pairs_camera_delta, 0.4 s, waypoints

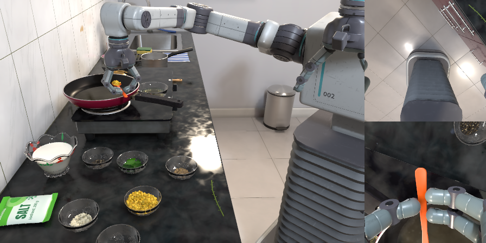R -192 -91 989, -2 89 45, -90 17 -39, 5, tips 0 -14 130, 12 8 131, -12 8 130. L 298 -52 598, 0 89 47, -72 -32 61, 126, tips 0 75 145, 12 -74 147, -12 -74 147. Camera 563, 1 -89 -46

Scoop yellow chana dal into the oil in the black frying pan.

R: position x=-4 y=-4 z=+8 rotation rx=-0.2 ry=+0.6 rz=+0.0 grip=-4 thumb thumb_x=+0 thumb_y=+7 thumb_z=-5 index index_x=+0 index_y=-6 index_z=-3 middle middle_x=+0 middle_y=-6 middle_z=-3 | L: position x=+0 y=+0 z=+0
